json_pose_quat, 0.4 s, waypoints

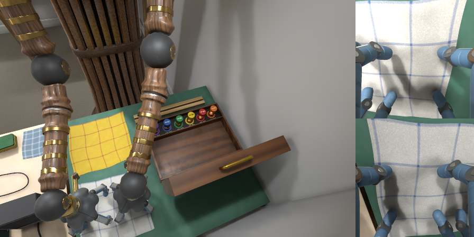R 689 -240 25, 1 13 -99, 75 65 10, 112, tips 0 -66 179, 65 0 179, 0 66 179, -65 0 179. L 704 -93 24, -1 -13 -99, -66 75 -9, 111, tips 0 66 178, 65 0 179, 0 -65 179, -64 1 178. Camera 839 -25 922, -43 25 -87, 35 93 9
{"right": {"position": [0.689, -0.240, 0.025], "rotation": [0.021, -0.413, -0.908, -0.063], "gripper": 0.112, "thumb": [0.000, -0.066, 0.179], "index": [0.065, 0.000, 0.179], "middle": [0.000, 0.066, 0.179], "ring": [-0.065, 0.000, 0.179]}, "left": {"position": [0.704, -0.093, 0.024], "rotation": [0.027, 0.349, -0.935, 0.060], "gripper": 0.111, "thumb": [0.000, 0.066, 0.178], "index": [0.065, 0.000, 0.179], "middle": [0.000, -0.065, 0.179], "ring": [-0.064, 0.001, 0.178]}}

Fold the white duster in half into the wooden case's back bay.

{"right": {"position": [0.684, -0.244, 0.022], "rotation": [0.025, -0.413, -0.908, -0.065], "gripper": 0.101, "thumb": [0.000, -0.061, 0.179], "index": [0.059, 0.000, 0.179], "middle": [0.000, 0.060, 0.179], "ring": [-0.060, 0.000, 0.179]}, "left": {"position": [0.701, -0.088, 0.022], "rotation": [0.032, 0.350, -0.934, 0.064], "gripper": 0.101, "thumb": [0.000, 0.060, 0.179], "index": [0.059, 0.000, 0.179], "middle": [0.000, -0.059, 0.179], "ring": [-0.060, -0.001, 0.179]}}
